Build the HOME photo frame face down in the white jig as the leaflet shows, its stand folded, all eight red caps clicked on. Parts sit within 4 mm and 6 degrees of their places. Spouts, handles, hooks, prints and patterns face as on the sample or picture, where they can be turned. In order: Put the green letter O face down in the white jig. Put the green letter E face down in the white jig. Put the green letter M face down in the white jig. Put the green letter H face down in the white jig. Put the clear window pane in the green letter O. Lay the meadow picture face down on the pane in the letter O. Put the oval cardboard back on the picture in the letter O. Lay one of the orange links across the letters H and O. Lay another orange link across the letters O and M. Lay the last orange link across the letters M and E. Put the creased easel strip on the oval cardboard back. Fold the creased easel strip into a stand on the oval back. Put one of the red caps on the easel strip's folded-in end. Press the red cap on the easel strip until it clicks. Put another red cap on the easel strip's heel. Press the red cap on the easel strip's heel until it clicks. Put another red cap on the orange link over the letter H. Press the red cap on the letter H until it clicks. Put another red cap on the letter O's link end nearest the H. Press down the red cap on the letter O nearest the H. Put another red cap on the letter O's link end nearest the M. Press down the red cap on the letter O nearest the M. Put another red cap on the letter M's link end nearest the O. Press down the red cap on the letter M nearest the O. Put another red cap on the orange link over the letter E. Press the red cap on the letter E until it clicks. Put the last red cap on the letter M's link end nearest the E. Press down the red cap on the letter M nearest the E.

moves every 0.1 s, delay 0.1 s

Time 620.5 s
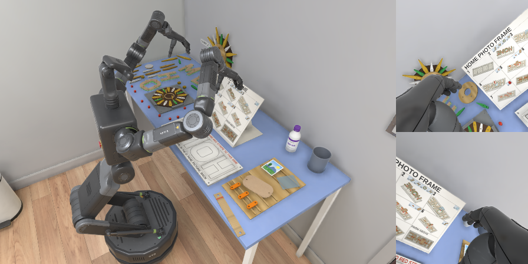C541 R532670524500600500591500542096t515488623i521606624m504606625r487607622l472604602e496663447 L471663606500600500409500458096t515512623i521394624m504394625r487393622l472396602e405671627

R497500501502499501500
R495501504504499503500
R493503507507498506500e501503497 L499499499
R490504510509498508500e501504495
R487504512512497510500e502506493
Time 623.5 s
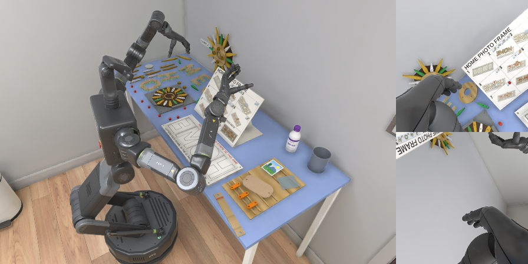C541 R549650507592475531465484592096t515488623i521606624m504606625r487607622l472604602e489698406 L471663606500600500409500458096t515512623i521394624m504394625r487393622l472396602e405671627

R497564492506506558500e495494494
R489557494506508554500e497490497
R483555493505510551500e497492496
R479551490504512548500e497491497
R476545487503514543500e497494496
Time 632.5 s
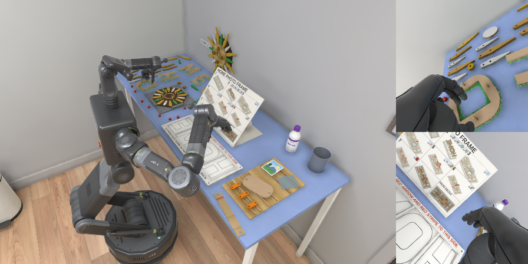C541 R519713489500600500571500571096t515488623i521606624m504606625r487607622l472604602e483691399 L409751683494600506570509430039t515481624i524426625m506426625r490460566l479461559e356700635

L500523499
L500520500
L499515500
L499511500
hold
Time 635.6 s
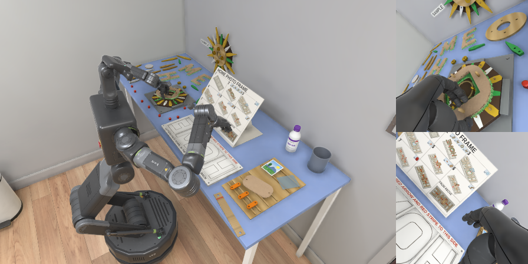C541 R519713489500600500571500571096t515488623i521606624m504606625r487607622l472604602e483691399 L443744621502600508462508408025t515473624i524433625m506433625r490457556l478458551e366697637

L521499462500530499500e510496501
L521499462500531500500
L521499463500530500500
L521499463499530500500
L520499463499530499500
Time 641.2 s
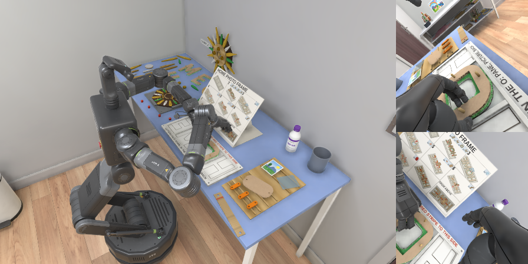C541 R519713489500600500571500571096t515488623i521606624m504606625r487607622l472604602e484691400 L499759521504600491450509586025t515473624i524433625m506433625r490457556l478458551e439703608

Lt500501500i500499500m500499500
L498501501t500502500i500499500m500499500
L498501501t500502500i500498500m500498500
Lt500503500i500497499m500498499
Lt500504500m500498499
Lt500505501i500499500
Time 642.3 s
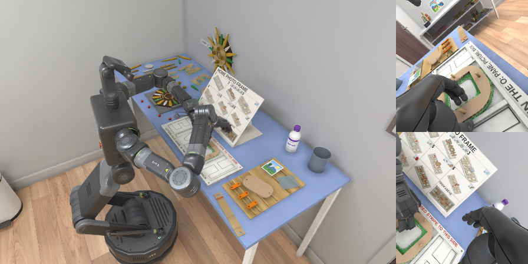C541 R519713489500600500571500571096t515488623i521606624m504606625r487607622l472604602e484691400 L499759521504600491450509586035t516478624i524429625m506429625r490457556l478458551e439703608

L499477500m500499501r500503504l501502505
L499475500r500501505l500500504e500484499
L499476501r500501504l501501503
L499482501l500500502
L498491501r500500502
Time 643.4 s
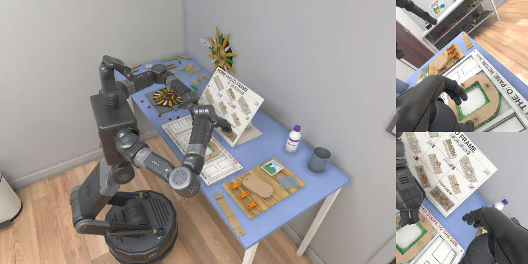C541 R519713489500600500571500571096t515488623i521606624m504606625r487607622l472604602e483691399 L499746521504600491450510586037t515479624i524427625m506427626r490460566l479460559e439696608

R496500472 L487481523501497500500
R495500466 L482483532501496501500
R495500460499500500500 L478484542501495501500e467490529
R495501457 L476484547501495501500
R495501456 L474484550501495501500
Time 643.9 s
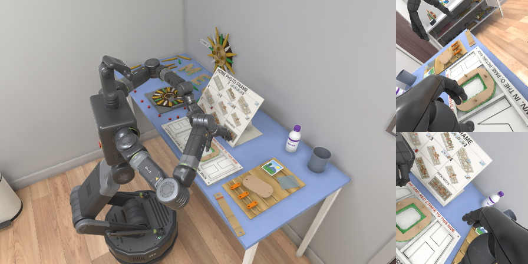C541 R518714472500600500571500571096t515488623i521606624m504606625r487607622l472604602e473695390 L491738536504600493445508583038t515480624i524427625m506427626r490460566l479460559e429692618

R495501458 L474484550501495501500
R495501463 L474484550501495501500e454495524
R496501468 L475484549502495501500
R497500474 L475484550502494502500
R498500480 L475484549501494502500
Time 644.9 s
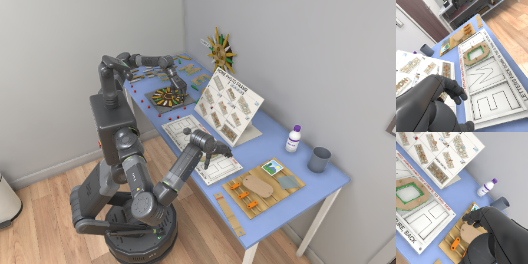C541 R515715449500600500571500571096t515488623i521606624m504606625r487607622l472604602e454700378 L466723586502600498430503571038t515480624i524427625m506427626r490460566l479460559e383691637

L478485544501495501500e470503500
L481487540501496501500e475502499
L483490535501496501500
L486492528501497501500
R500499500 L490493521501498501500
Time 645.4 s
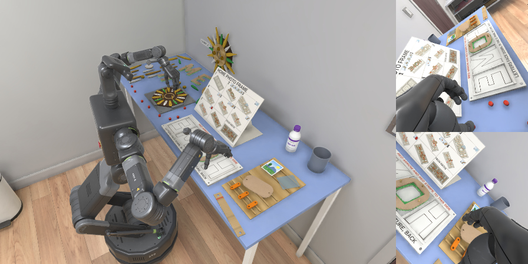C541 R515715449500600500571500571096t515488623i521606624m504606625r487607622l472604602e454700378 L456717606501600499424501565038t515480624i524427625m506427626r490460566l479460559e368692637

L495495512
L498498505
hold
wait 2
L501500500
R501500501 L502501500
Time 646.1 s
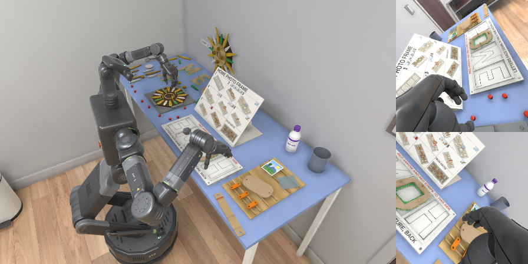C541 R515715449500600500571500571096t515488623i521606624m504606625r487607622l472604602e454700378 L454715610500600500424500565038t515480624i524427625m506427626r490460566l479460559e366693636

R502500501
hold
hold
hold
hold
B506504502
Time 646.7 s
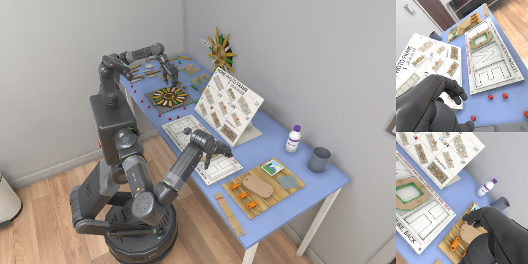C541 R516715449500600500571500571096t515488623i521606624m504606625r487607622l472604602e454700378 L454715610500600500424500565038t515480624i524427625m506427626r490460566l479460559e366693637

B517510505
B529518508
B540524511
B548530514
B553533516
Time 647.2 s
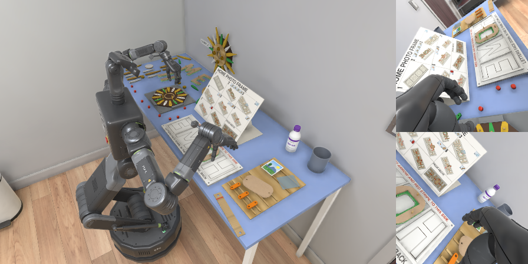C541 R525715464500600500569500572096t515488623i521606624m504606625r487607622l472604602e464700390 L460715624500600500422500563038t515480624i524427625m506427626r490460566l479460559e370693646

L500499501 B554534516
B555534516
B551532515
B544527513
B535522510
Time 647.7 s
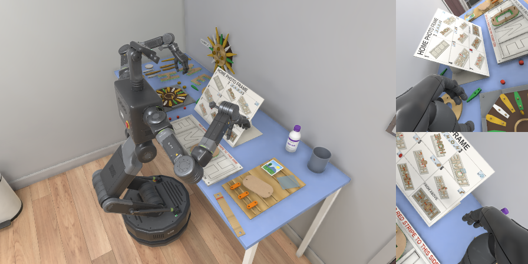C541 R545715500500600499565501576096t515488623i521606624m504606625r487607622l472604602e487700421 L470716656500600500419500558038t515480624i524427625m506427626r490460566l479460559e379693672

B524515507
B512507503
hold
hold
hold
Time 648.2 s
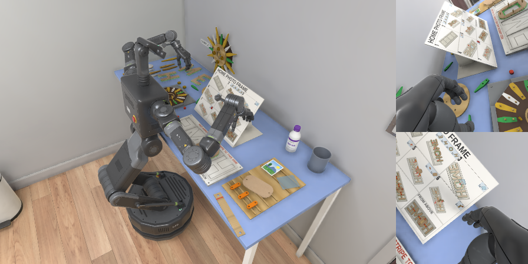C541 R550715510500600499563500577096t515488623i521606624m504606625r487607622l472604602e495701434 L473715665500600500418500557038t515480624i524427625m506427626r490460566l479460559e383693682

hold
hold
hold
hold
hold
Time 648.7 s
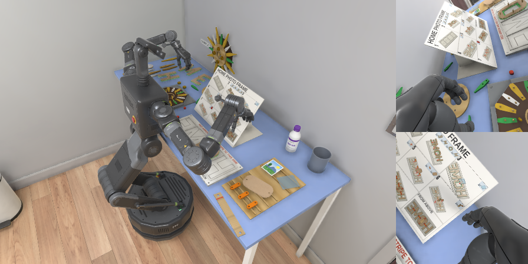C541 R550715510500600500563500577096t515488623i521606624m504606625r487607622l472604602e496700434 L473716665500600500418500557038t515480624i524427625m506427626r490460566l479460559e383693682

L505504506500495500500
L510509514500489500500
L515514521500483500500
L518516525500480500500
L520519528500477500500
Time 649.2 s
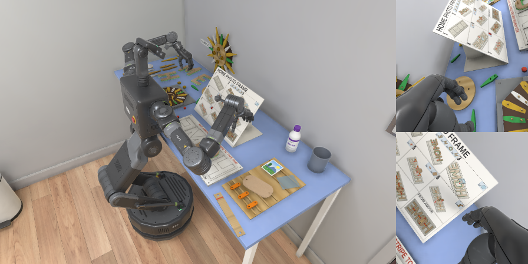C541 R550715510500600500563500577096t515488623i521606624m504606625r487607622l472604602e496700434 L477719669500600500411500546038t515480624i524427625m506427626r490460566l479460559e383693682

L522520530500474500500
L523521531500472499500
L524522532501472499500
L524522532501472499500
L524522531501471500500e519497503
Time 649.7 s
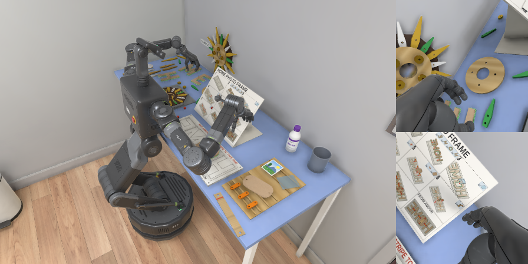C541 R550715510500600500563500577096t515488623i521606624m504606625r487607622l472604602e496700434 L489730686500600500400500498038t515480624i524427625m506427626r490460566l479460559e387695683

L523521531500471500500
L523520532501472500500
L522520530501474499500
L522519529501475499500
L519517526500478500500
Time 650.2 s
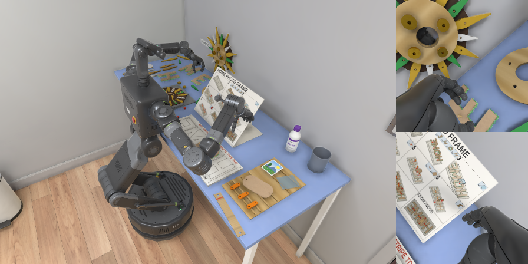C541 R550715510500600500563500577096t515488623i521606624m504606625r487607622l472604602e496701434 L500741701500600500412500452038t515480624i524427625m506427626r490460566l479460559e399695684

L517515522500480500500
L514513518501484500500
L510510515501488500500
L505505509501493500500
hold
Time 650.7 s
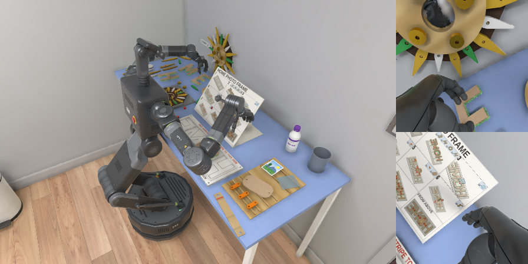C541 R550715510500600500563500577096t515488623i521606624m504606625r487607622l472604602e496701434 L508748711500600500429500429038t515480624i524427625m506427626r490460566l479460559e411696684

L500499501
hold
hold
L498511500
L497523500e496505500
L496531500
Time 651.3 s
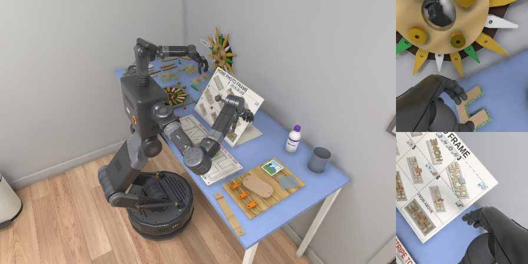C541 R550715510500600500563500577096t515488623i521606624m504606625r487607622l472604602e496701434 L508749711500600500430500429038t515480624i524427625m506427626r490460566l479460559e412697684

L497528500
L498525500
L499517500
L500508500
hold
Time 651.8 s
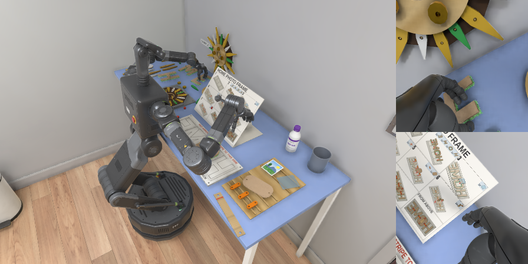C541 R550715510500600500563500577096t515488623i521606624m504606625r487607622l472604602e496700434 L507762711500600500430500429038t515480624i524427625m506427626r490460566l479460559e412701684

hold
L499499500
hold
hold
hold
L499499500
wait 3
Lt500495500i500506500m500506500
L499499500t500489500i500511500m500512500
Lt500489500i500512500m500512500
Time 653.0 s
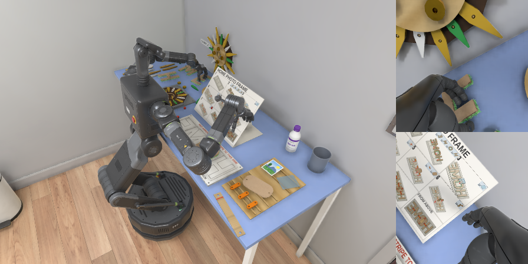C541 R550715510500600500563500577096t515488623i521606624m504606625r487607622l472604602e496700434 L507763711500600500430500429036t515479624i524428625m506428626r490460566l479460559e412702684

Lt500494500i500506500m500506500
Lt500497499i499501499m500502498
Lt501489497i499503498m500504497r500500498l500500499
Lt501483494i498507497m499508496r500500497l500500497
Lt501482495i499508498r500500497
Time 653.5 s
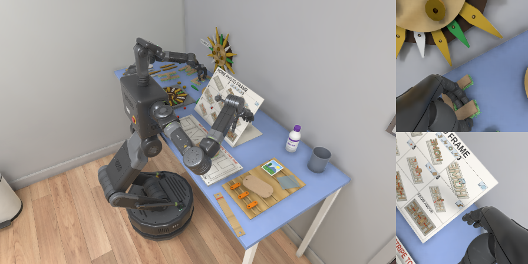C541 R550715510500600500563500577096t515488623i521606624m504606625r487607622l472604602e496700434 L507763711500600500430500429023t515473625i524435625m507435626r490460565l479460559e412702684

Li499509498m499510497r500500497l501499498
Lr500500497l501499498
L500494500r500500497l501499498
L500486500r500500497l500500498
L499476500499501499500
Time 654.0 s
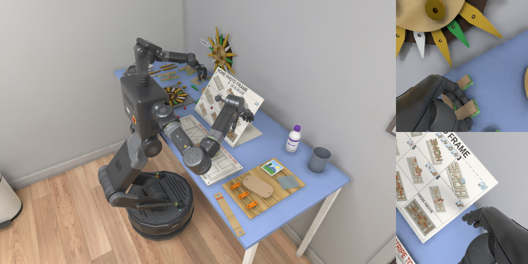C541 R550715510500600500563500577096t515488623i521606624m504606625r487607622l472604602e496700434 L507763711500600500430500429021t515473624i524436625m506436626r490460561l479459555e412701684

L497468499m500509496r500499497l500500498
L490464495500506500500
L480464488500515500500e473488502
L467473482500523500500r499499499l500499499e457490501
L460484478500527500500e451498499
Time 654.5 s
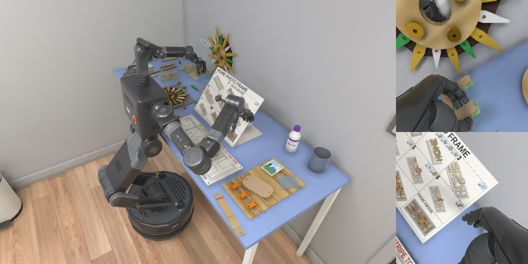C541 R550715510500600500563500577096t515488623i521606624m504606625r487607622l472604602e496701434 L503748709500600500424500435021t515473624i524436625m506436626r490459557l479459552e405697684

L459492475500529500500
L459498473499530500500r500499499l500500499
L464498469499530500500
L468499465500530500500
L475500458500531501500
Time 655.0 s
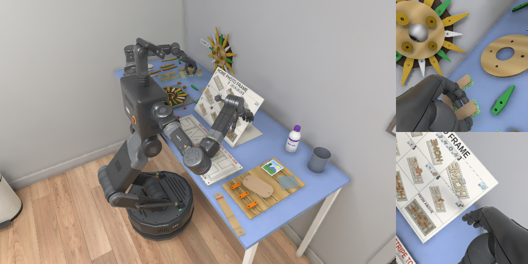C541 R550715510500600500563500577096t515488623i521606624m504606625r487607622l472604602e496701434 L484743697501600500402501479021t515473624i524436625m506436626r490458556l478458551e382698682

L483500452499531501500
L491500448499531501500
L495500447499530500500
L497501448499530500500
L498501450499530500500e513496504
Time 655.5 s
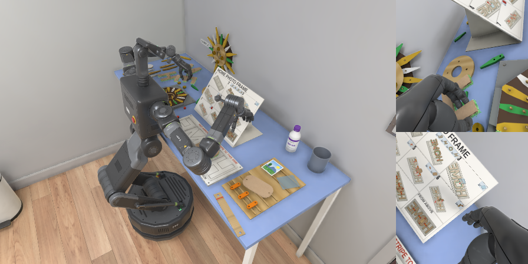C541 R550715510500600500563500577096t515488623i521606624m504606625r487607622l472604602e496701434 L475743673500600500405500531021t515473624i524436625m506436626r490457556l478458551e376699681

L499500453500530500500
L499500454500530500500
L499501456499530501500
L499500457499529501500
L499500458500529500500
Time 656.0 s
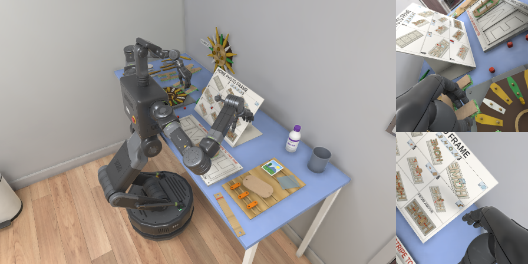C541 R550715510500600500563500577096t515488623i521606624m504606625r487607622l472604602e496700434 L474744649500600500433500575021t515473624i524436625m506436626r490457556l478458551e385698683

L498500459500529500500
L498500459499530500500e537496502
L498500459499530500500
L498499459500530500500
L498500459500529500500
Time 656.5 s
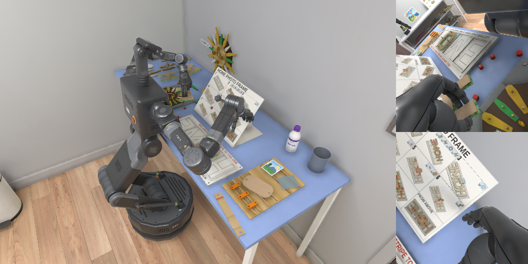C541 R550715510500600500563500577096t515488623i521606624m504606625r487607622l472604602e496700434 L474744628500600500479500598021t515473624i524436625m506436626r490457556l478458551e402697684

L498500458500529500500
L498500457500529500500
L499499457500529500500e555497484
L498499456499529500500e556498479
L498500454499530500500e557498474
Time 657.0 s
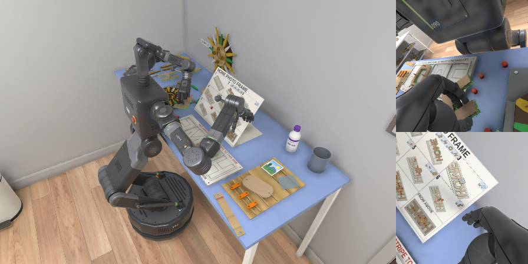C541 R550715510500600500563500577096t515488623i521606624m504606625r487607622l472604602e496700434 L473744606500600500531500595021t515473624i524436625m506436626r490457556l478458551e428697680

L497499451499530500500e559499467
L497500450500528500500e557499462
L497501450500527499500e554501457
L497503453500524499500e548502455
L497506460499520500500e538504459
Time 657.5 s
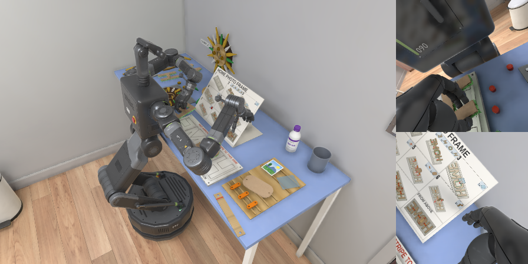C541 R550715510500600500563500577096t515488623i521606624m504606625r487607622l472604602e496700434 L472744581500600500573500568021t515473624i524436625m506436626r490457556l478458551e456696663

L498512471499514500500
L499517485499507500500
L499516496
L499509501
L499502501500500499500
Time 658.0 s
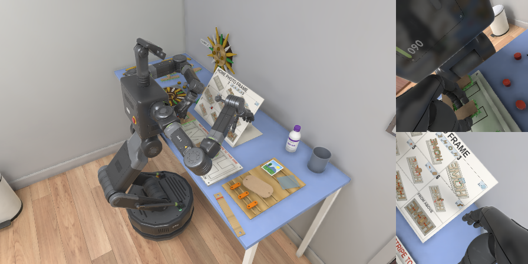C541 R550715510500600500563500577096t515488623i521606624m504606625r487607622l472604602e496700434 L471751568500600499586500551021t515473624i524436625m506436626r490457556l478458551e468700650

hold
hold
L500505500
L500512501
L500516501500501501500
